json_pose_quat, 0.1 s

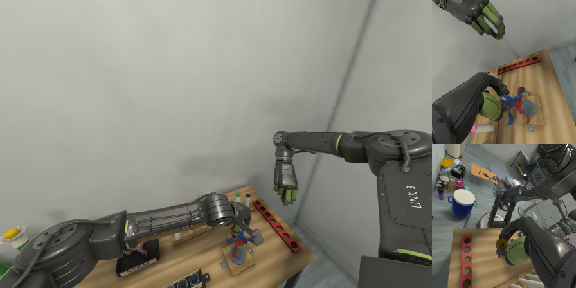R 376 -449 243, -1 -2 -100, -83 56 0, 22, tips 14 28 124, 23 64 124, 6 66 125, -10 43 56, -22 42 51. L 372 -250 175, 2 -3 -100, -44 90 -3, 22, tips 15 -28 124, 24 -65 126, 7 -65 126, -10 -40 64, -21 -38 57. Base. Camera 108 -41 670, 83 -36 -44, -40 -92 0
{"right": {"position": [0.376, -0.449, 0.243], "rotation": [0.009, 0.468, -0.884, 0.004], "gripper": 0.022, "thumb": [0.014, 0.028, 0.124], "index": [0.023, 0.064, 0.124], "middle": [0.006, 0.066, 0.125], "ring": [-0.010, 0.043, 0.056], "little": [-0.022, 0.042, 0.051]}, "left": {"position": [0.372, -0.250, 0.175], "rotation": [0.007, -0.223, 0.975, -0.016], "gripper": 0.022, "thumb": [0.015, -0.028, 0.124], "index": [0.024, -0.065, 0.126], "middle": [0.007, -0.065, 0.126], "ring": [-0.010, -0.040, 0.064], "little": [-0.021, -0.038, 0.057]}, "base": [0.000, 0.000, 0.000]}

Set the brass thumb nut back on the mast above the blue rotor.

{"right": {"position": [0.376, -0.446, 0.243], "rotation": [0.009, 0.475, -0.880, 0.004], "gripper": 0.007, "thumb": [0.016, 0.048, 0.118], "index": [0.021, 0.054, 0.121], "middle": [0.006, 0.056, 0.121], "ring": [-0.010, 0.042, 0.056], "little": [-0.021, 0.041, 0.051]}, "left": {"position": [0.372, -0.249, 0.179], "gripper": 0.032, "thumb": [0.015, -0.021, 0.124], "index": [0.024, -0.072, 0.126], "middle": [0.007, -0.072, 0.126], "ring": [-0.010, -0.040, 0.066], "little": [-0.021, -0.038, 0.058]}}
